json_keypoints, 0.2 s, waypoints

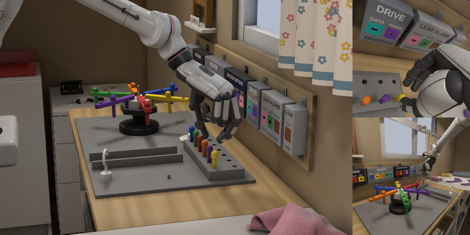R 678 -408 128, 0 1 -100, 84 -54 -1, 23, tips 22 44 176, 34 88 178, 9 89 178, -14 57 94, -30 56 84. Base. Camera 243 -1760 583, 23 93 -28, 97 -24 0
{"arm": {"points": [678.1, -409.9, 247.8, 660.0, -396.6, 128.0, 696.3, -420.0, 127.7], "thumb": [21.7, 44.1, 176.4], "index": [33.8, 88.4, 177.8], "middle": [8.9, 88.8, 177.6], "ring": [-14.0, 56.8, 94.0], "little": [-30.1, 55.7, 84.3]}, "base": [0.0, 0.0, 0.000]}

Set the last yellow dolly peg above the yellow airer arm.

{"arm": {"points": [681.3, -415.1, 237.5, 663.8, -403.1, 117.5, 698.8, -427.8, 117.5], "thumb": [21.6, 44.3, 176.4], "index": [33.8, 87.7, 177.1], "ring": [-14.1, 56.8, 94.3], "little": [-29.6, 55.7, 83.5]}}
